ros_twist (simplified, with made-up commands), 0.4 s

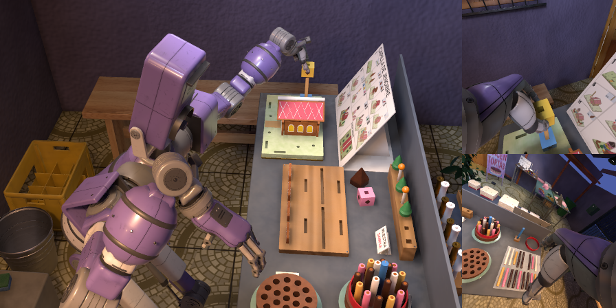R 417 -270 1284, 0 0 -100, 100 0 0, 96, tips 15 -12 123, 21 106 124, 4 106 125, -13 107 122. L 239 851 1004, 40 14 -91, 30 -95 -2, 25, tips 15 -19 124, 15 -73 125, 6 -45 63, -11 -42 56. Base. Camera 715 -905 2171, -31 68 -66, 92 39 -3

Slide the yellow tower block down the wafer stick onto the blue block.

right_twist: {linear: {x: 0.000, y: 0.000, z: 0.000}, angular: {x: 0.00, y: 0.00, z: 0.00}}
right_gripper: {position: 0.096}
right_thumb: {thumb_x: 0.000, thumb_y: 0.000, thumb_z: 0.000}
right_index: {index_x: 0.000, index_y: 0.000, index_z: 0.000}
right_middle: {middle_x: 0.000, middle_y: 0.000, middle_z: 0.000}
right_ring: {ring_x: 0.000, ring_y: 0.000, ring_z: 0.000}
left_twist: {linear: {x: 0.005, y: -0.019, z: -0.020}, angular: {x: 0.00, y: 0.00, z: 0.00}}
left_gripper: {position: 0.010}
left_thumb: {thumb_x: 0.000, thumb_y: 0.000, thumb_z: 0.000}
left_index: {index_x: 0.000, index_y: 0.000, index_z: 0.000}
left_middle: {middle_x: 0.000, middle_y: 0.000, middle_z: 0.000}
left_ring: {ring_x: 0.000, ring_y: 0.000, ring_z: 0.000}
cmd_vel: {linear: {x: 0.000, y: 0.000}, angular: {z: 0.000}}
